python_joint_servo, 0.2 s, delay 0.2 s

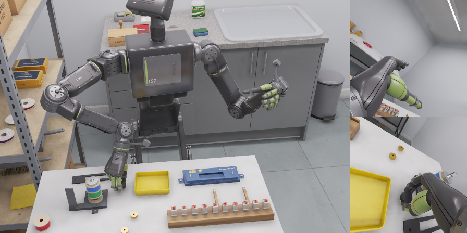R joints 92 48 -126 123 -145 78 -57, 427 -238 878, -1 -1 -100, 86 -51 0, 28, tips 15 24 124, 24 67 125, 7 67 126, -10 43 56, -22 41 51. L joints 11 24 36 118 100 -63 39, 432 293 1227, 24 -97 10, -92 -26 -29, 96, tips 15 12 123, 21 -106 124, 4 -106 125, -13 -107 122, -28 -104 102. Torso joints 471. Base. Camera 1606 -220 2023, -80 14 -58, 19 98 -3
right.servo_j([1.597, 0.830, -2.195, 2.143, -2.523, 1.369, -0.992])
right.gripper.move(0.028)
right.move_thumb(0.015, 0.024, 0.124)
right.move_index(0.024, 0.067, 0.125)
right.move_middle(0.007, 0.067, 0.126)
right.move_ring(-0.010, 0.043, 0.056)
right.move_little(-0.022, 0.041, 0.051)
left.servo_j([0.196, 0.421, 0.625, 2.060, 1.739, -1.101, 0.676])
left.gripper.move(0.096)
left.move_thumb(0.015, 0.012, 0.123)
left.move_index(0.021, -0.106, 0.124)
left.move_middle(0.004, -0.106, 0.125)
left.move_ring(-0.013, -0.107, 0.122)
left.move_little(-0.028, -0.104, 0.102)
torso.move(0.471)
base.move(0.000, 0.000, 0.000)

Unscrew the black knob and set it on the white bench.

right.servo_j([1.582, 0.828, -2.198, 2.132, -2.537, 1.360, -0.987])
right.gripper.move(0.013)
right.move_thumb(0.016, 0.038, 0.121)
right.move_index(0.022, 0.059, 0.123)
right.move_middle(0.007, 0.061, 0.124)
right.move_ring(-0.010, 0.042, 0.056)
right.move_little(-0.021, 0.041, 0.051)
left.servo_j([0.196, 0.421, 0.624, 2.059, 1.739, -1.101, 0.676])
